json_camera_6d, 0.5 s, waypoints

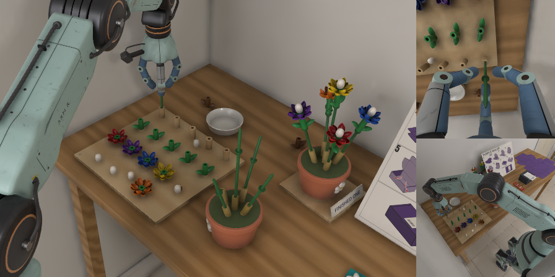R -119 -132 1360, -2 77 64, -12 -64 76, 28, tips 0 -22 146, 19 11 146, -19 11 146. Base. Camera 1658, 2 -77 -64
{"arm": {"position": [-0.119, -0.132, 1.360], "rotation": [-0.992, 0.065, -0.104, -0.122, -0.641, 0.758], "gripper": 0.028, "thumb": [0.000, -0.022, 0.146], "index": [0.019, 0.011, 0.146], "middle": [-0.019, 0.011, 0.146]}, "base": [0.000, 0.000, 0.000]}

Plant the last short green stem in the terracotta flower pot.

{"arm": {"position": [-0.118, -0.116, 1.375], "rotation": [-0.992, 0.065, -0.104, -0.122, -0.641, 0.758], "gripper": 0.028, "thumb": [0.000, -0.022, 0.146], "index": [0.019, 0.011, 0.146], "middle": [-0.019, 0.010, 0.146]}, "base": [0.000, 0.000, 0.000]}
